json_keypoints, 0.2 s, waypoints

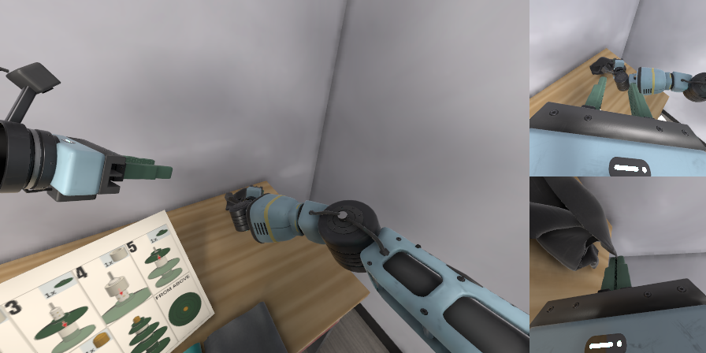R 751 -48 887, 89 -32 -33, 31 -11 94, 2. L 466 155 1195, 68 -49 -54, -58 -81 0, 40. Base. Head -6 34. Camera 190 -9 1355, 82 -8 -57, -10 -100 0
{"right": {"points": [644.7, -9.2, 926.7, 747.8, -46.9, 876.9, 754.5, -49.3, 897.2]}, "left": {"points": [384.0, 213.3, 1260.1, 448.8, 130.2, 1195.4, 483.4, 178.9, 1195.2]}, "base": [0.0, 0.0, 0.000], "head": [-0.099, 0.601]}

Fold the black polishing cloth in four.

{"right": {"points": [639.8, -8.6, 938.6, 743.0, -46.5, 889.4, 749.3, -48.7, 908.7]}, "left": {"points": [384.3, 213.6, 1260.1, 448.1, 130.1, 1194.8, 483.1, 178.5, 1194.5]}, "base": [0.2, -0.4, 0.000]}
